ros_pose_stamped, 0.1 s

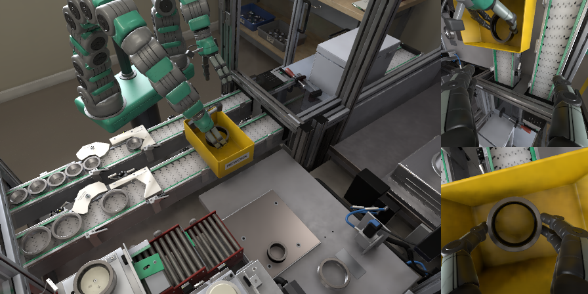R 616 -114 119, 20 40 -90, 89 -46 0, 82, tips 0 -51 146, 12 49 146, -12 48 146. L 522 7 258, 44 -10 -89, -85 27 -45, 126, tips 0 75 146, 12 -74 147, -12 -74 147. Camera 1103 -694 929, -41 51 -76, 78 62 0
right_pose: {position: {x: 0.6161, y: -0.1139, z: 0.1187}, orientation: {x: -0.833, y: -0.505, z: -0.194, w: 0.120}}
right_gripper: {position: 0.0821}
right_thumb: {thumb_x: 0.0000, thumb_y: -0.0506, thumb_z: 0.1456}
right_index: {index_x: 0.0115, index_y: 0.0488, index_z: 0.1465}
right_middle: {middle_x: -0.0115, middle_y: 0.0484, middle_z: 0.1464}
left_pose: {position: {x: 0.5216, y: 0.0066, z: 0.2584}, orientation: {x: -0.579, y: 0.781, z: -0.177, w: 0.152}}
left_gripper: {position: 0.1261}
left_thumb: {thumb_x: 0.0000, thumb_y: 0.0753, thumb_z: 0.1458}
left_index: {index_x: 0.0115, index_y: -0.0738, index_z: 0.1469}
left_middle: {middle_x: -0.0115, middle_y: -0.0737, middle_z: 0.1469}

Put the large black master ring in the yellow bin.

right_pose: {position: {x: 0.6152, y: -0.1139, z: 0.1029}, orientation: {x: -0.833, y: -0.505, z: -0.194, w: 0.118}}
right_gripper: {position: 0.0674}
right_thumb: {thumb_x: 0.0000, thumb_y: -0.0185, thumb_z: 0.1408}
right_index: {index_x: 0.0115, index_y: 0.0202, index_z: 0.1426}
right_middle: {middle_x: -0.0115, middle_y: 0.0240, middle_z: 0.1444}
left_pose: {position: {x: 0.5214, y: 0.0065, z: 0.2583}, orientation: {x: -0.579, y: 0.781, z: -0.176, w: 0.152}}
left_thumb: {thumb_x: 0.0000, thumb_y: 0.0752, thumb_z: 0.1450}
left_index: {index_x: 0.0115, index_y: -0.0735, index_z: 0.1470}
left_middle: {middle_x: -0.0115, middle_y: -0.0734, middle_z: 0.1469}
